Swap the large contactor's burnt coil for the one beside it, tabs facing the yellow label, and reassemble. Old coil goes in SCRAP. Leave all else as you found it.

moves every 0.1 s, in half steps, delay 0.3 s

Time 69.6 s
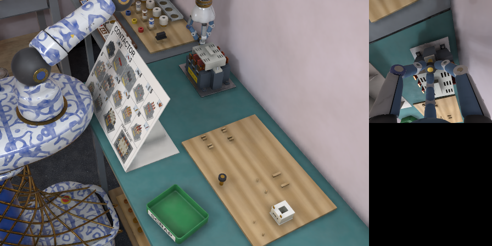C547 R526750602500600500598500481019t500482646i515509646m484508646e457684559

R500498500500390500500
R500498500497390501500
R500498500497390501500
R500498500500390500500
R500498500500390500500
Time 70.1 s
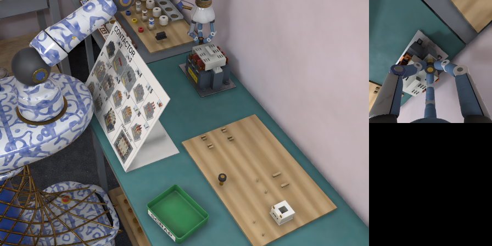C547 R526750602500600500568499573019t500482646i515509646m484508646e459683557

R500498500500390500500e501498498
R500498500500390500500
R500498500498390499500
R500498500498390499500
R500498500498390499500
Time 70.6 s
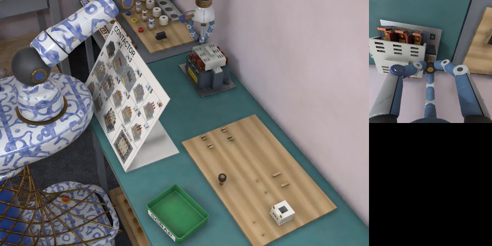C547 R526750602500600501474499597019t500482646i515508646m484508646e459682556

R500498500500390500500
R500498500499390502500
R500498500500392500500
R500498500500404500500
R500498500500422500500
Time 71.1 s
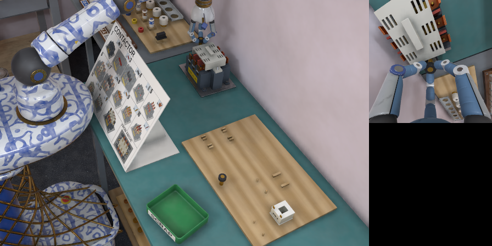C547 R526750602500600501404500529019t500482646i515508646m484508646e461682553

R500498500498454499500
R500498500500482500500
Rt500510495i487492493m513494493
Rt500508497i490494495m511495495
R499498502501504498500t500506497i492495496m508496496
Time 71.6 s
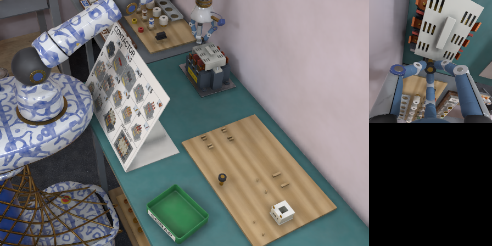C547 R526750602500600500404500472019t500482646i515508646m484508646e462683552

R499498502501516498500t500502499i497498499m503499499
R500500500500532500500t500499500i499500500m499500500
R500500500500552500500t500499500i500501500m499500500
R500500500500570500500t500498500i501501500m498500500
R498500499500590500500
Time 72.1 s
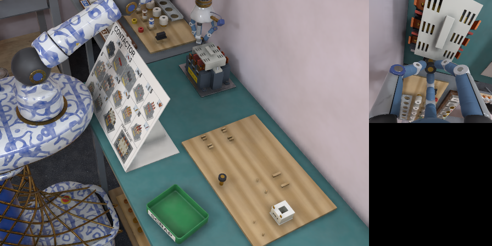C547 R526750602500600501401500484022t500481646i517508647m484510646e462682552

R500500500502606501500i500501499
R500498500502614501500
R500498500500614500500
R500500500500614500500
R500500500500614500500i501501500
